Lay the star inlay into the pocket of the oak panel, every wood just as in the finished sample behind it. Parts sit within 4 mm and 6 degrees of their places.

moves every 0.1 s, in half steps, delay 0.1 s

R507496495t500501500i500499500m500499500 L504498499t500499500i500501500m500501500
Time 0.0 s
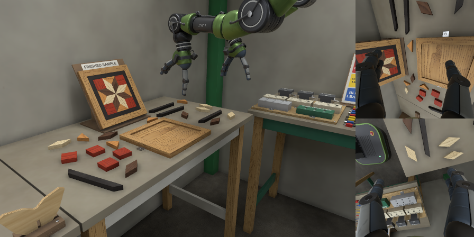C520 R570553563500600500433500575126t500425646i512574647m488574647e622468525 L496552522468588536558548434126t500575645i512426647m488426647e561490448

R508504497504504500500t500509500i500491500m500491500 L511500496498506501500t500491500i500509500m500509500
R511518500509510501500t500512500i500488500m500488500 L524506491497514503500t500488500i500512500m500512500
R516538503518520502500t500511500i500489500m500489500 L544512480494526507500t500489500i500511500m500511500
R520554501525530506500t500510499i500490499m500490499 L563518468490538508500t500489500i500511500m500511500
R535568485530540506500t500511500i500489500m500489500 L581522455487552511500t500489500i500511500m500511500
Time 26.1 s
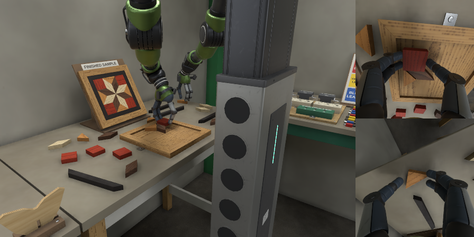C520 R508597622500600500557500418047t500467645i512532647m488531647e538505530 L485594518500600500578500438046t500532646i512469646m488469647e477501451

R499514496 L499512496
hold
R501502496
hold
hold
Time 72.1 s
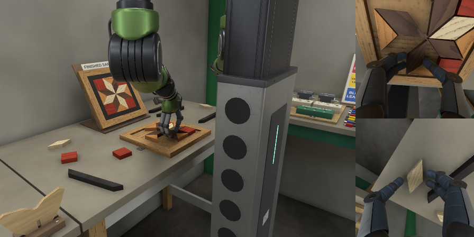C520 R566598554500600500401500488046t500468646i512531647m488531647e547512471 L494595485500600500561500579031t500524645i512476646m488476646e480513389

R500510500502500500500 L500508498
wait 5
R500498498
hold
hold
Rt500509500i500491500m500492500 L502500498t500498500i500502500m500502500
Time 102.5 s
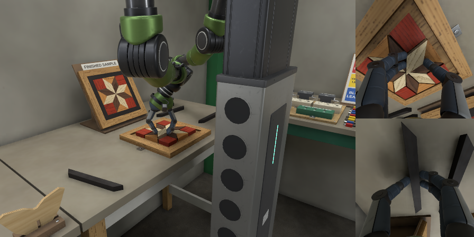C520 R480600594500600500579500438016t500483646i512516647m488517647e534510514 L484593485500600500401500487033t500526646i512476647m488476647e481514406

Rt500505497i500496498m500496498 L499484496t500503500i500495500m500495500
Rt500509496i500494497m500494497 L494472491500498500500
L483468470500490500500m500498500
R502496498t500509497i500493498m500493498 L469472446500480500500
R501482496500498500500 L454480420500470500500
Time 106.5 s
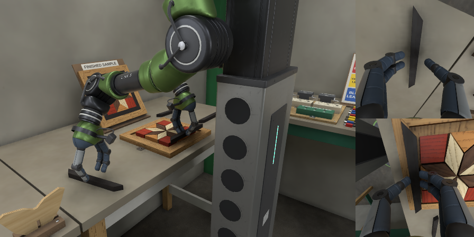C520 R506591477500600500421500561015t500484645i512516647m488516647e575510491 L440595411500600500457500410041t500529646i512471647m488472647e512506380

R500500500
hold
hold
R500502500
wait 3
R500504500502500500500 L500502500t500495500i500505500m500505500
R500510502 L500506500t500497499i500503499m500503499
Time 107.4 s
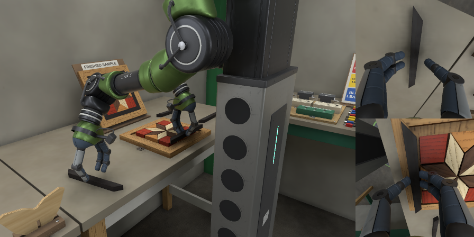C520 R506591477500600500421500561015t500484645i512516647m488516647e574510491 L440595411500600500457500410041t500529646i512471647m488472647e512506380

R500512502 L500508502500498500500t500494499i500506499m500505499
R500510502 L500510502t500499500i500502500m500501500
L500516502t500496499i500504499m500503499
R498502502 L500520502t500499500i500501500m500501500
R494500503 L502522500t500496499i500503499m500503499
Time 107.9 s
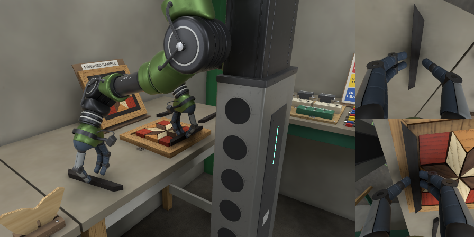C520 R506593478500600501421500561015t500484645i512516647m488516647e574511491 L440597411500600500458500409030t500524645i512477646m488477646e511506380

R493500505 L502516500t500501501i500499501m500500501
R493500505 L502510500
R493500505
hold
L500500500
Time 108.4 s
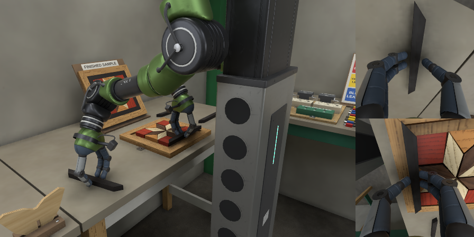C520 R505593479500600500421500561015t500484645i512516647m488516647e572511491 L440600411500600500458500409030t500524646i512476647m488477647e510507381

hold
hold
R500500500t500504499i500496499m500496499 L500500500t500491500i500509500m500509500
Rt500501500i500499500m500499500 L500502500t500488500i500513500m500513500
Rt500499500i500502500m500502500 Lt500495500i500504500m500503500
R500498502t500497500i500503500m500503500 Lt500496498i500505498m500504498
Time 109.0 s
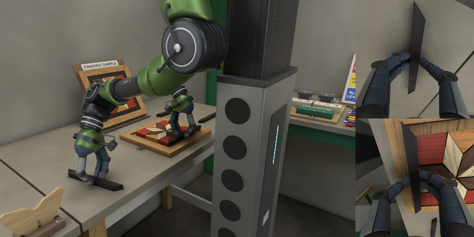C520 R504593479500600501421500561016t500483646i512516647m488516647e572511491 L440600411500600500458500409016t500517646i512483648m488484647e510507381

R501486504502500502500t500496500i500504500m500504500 Lt500493496i500506497m500506497
R502474510503500504500 Lt500491496i500507497m500508497
R508468533507500507500 Lm500507498
R514472562510500513500 L502496500
R524482595512500514500 L502484500t500493498
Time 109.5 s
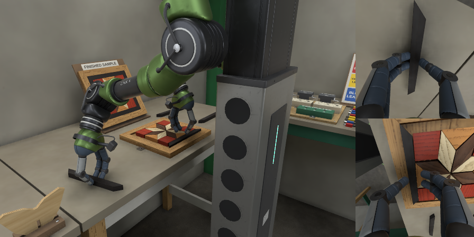C520 R505590482498600503421497561025t500479646i512520647m488520647e574510490 L440600411500600500458500409015t500516645i512484647m488484646e510507381

R530490619513502516500 L502468502
R536494630512500514500 L504448513500496500500
R543498635510500513500 L509434529500488498500
R549498634 L516436560502476498500
R556500633 L525446589506466497500
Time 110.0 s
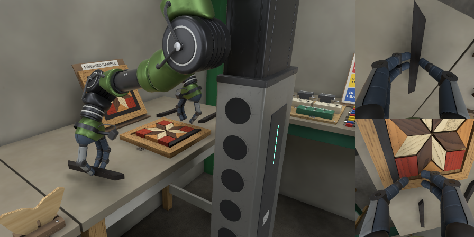C520 R511588507487599509422484561025t500479646i512521647m488521647e579508477 L441591414500600500461500408015t500516645i512484646m488484646e510506379

R562500630 L531466612515458495500
R568502627501500496500 L534482622523454494500
R575500623 L535492626529452493500
R582502618499500494500 L537498626530452495500
R587506609497500492500 L539498627528452495500
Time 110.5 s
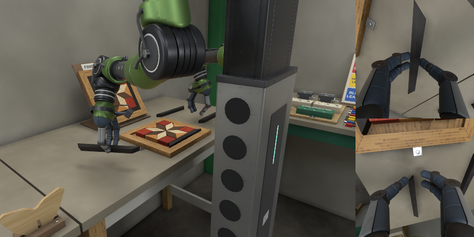C520 R524588533487599509422484561025t500479646i512521647m488521647e564510467 L447586437500599513491513401015t500516645i512484646m488484646e498509378

R585512597494500489500 L541500627522450498500
R572524577491500483500 L539500627516450499500
R552532558489500482500 L539500627512450500500
R532534535489500482500 L540500629508450499500
R515528518491500485500 L540500629506450499500
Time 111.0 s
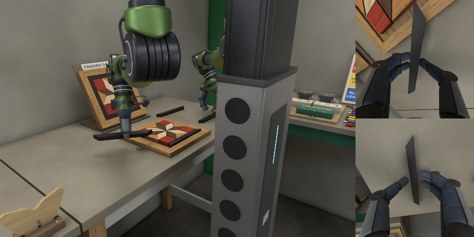C520 R539592550495600503421494562025t500479646i512521647m488521647e551513477 L455586464493597525524526407015t500516645i512484646m488484646e488513386

L540500629502452498500
L540498629499452496500
L538498630495452495500
L538498630490450491500
L535502624486452486500
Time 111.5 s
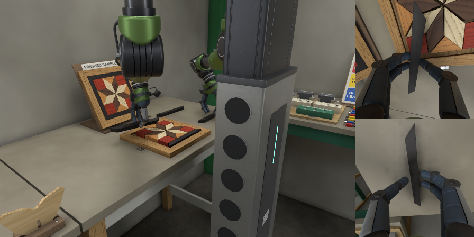C520 R540595551500600500421500562025t500479646i512521647m488521647e550514483 L463586491486597520555525420015t500516645i512484646m488484646e479514407

L533506616481456481500
L526516597480464477500
L518522574480472477500
L511524543485482480500
L505520519491492485500
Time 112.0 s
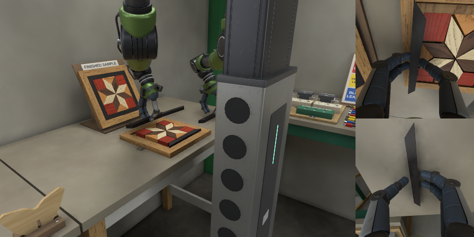C520 R540595552500600500421500562025t500479646i512521647m488521647e550514483 L468589512495600503577506437015t500516645i512484646m488484646e474507438

L503512504496498490500
hold
L502500498500500498500
hold
hold
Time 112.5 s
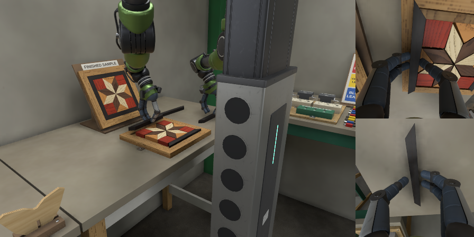C520 R540595551500600500421500562025t500479646i512521647m488521647e550514483 L469591513501600500579500438015t500516645i512484646m488484646e471503446

R500500498
hold
hold
R501498496
R501498494
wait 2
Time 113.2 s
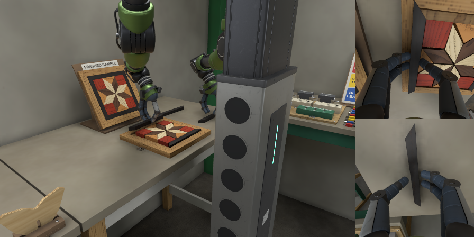C520 R540595551500600500421500562025t500479646i512521647m488521647e550514483 L469591514501600500579499438015t500516645i512484646m488484646e471503446

hold
R500502498t500497500i500503500m500503500 L500506498498500502500
R500504498 L499510496497500505500
R500508498 L499512496
R500508498
R500514498 L503504495498500500500
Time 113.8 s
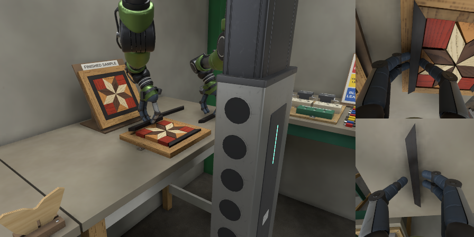C520 R540596551500600500421500562030t500476646i512523647m488523647e550514483 L469593513499600499579500438015t500516645i512484646m488484646e471503447

R500518498 L505502495
R500518498 L507500493
R502514498500500500500 L509500490
R502508498 L509500490
L509500490
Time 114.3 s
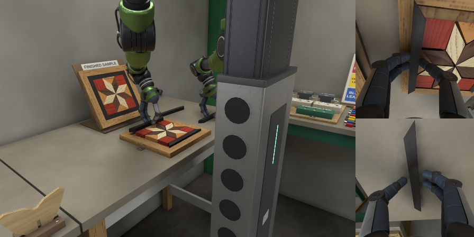C520 R540599551500600500421500562031t500476646i512524647m488524647e550514484 L470594513499600498579499438015t500516645i512484646m488484646e472502448

hold
hold
hold
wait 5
Rt500510500i500491500m500491500 Lt500496499i500503499m500504499
Rt500513500i500487500m500487500 L501498496502500502500t500501500i500501500m500501500
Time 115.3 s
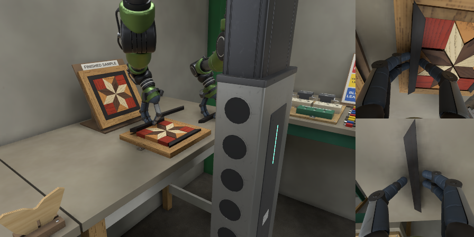C520 R540600551500600500421500562031t500476646i512524647m488524647e549514484 L471594512499600498579499438015t500516645i512484646m488484646e472503446

Rt500503499i500498499m500498499 Lt500502500i500498500m500498500
Rt500506498i500495498m500495498 L501496496t500503500i500497500m500497500
Rt500509496i500493497m500493497 L499484496500498500500t500503500i500497500m500497500
L496472490500496498500
L487464470500488498500i500498500m500498500
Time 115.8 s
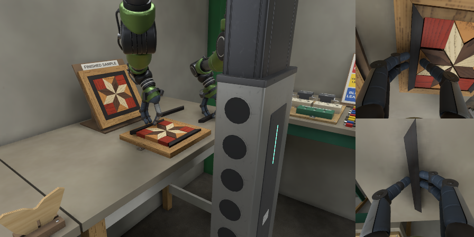C520 R540600551500600500421500562016t500484645i512517646m488517646e550514484 L471593512498600498579500439021t500519645i512481647m488481647e473504445

Ri500493498m500493498 L474464441500476500500t500501500
R501484496505500505500 L459470410500464500500t500501500
R499468494510502511500 L449476389500454500500
R494446487515510520500 L445482375502450500500
R482434477520524523500 L444486369502448500500
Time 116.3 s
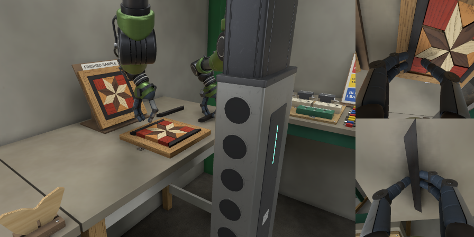C520 R540598551498600502421497562015t500484645i512516647m488516647e550514482 L465587500499600498589500454025t500521645i512479647m488479647e473510428

R465436461522544523500 L442488370502446500500
R447448448519562517500 L442488372500446500500
R435464440512576510500 L442488372500446502500
R429478437505582505500 L443490374500448502500
R429490437498584502500 L445490377500450502500
